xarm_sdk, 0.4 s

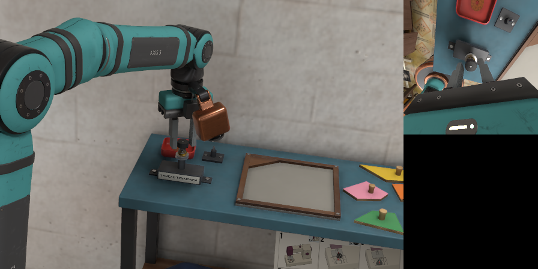R 540 -391 93, 0 0 -100, 22 -98 0, 35. Camera -778 -137 787, 87 -20 -45, -18 -98 7
arm.set_servo_cartesian([539.7, -391.3, 93.0, 179.9, -0.1, 12.8])
arm.set_gripper_position(267)

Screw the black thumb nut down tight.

arm.set_servo_cartesian([539.9, -391.3, 92.7, 179.9, 0.0, 67.3])
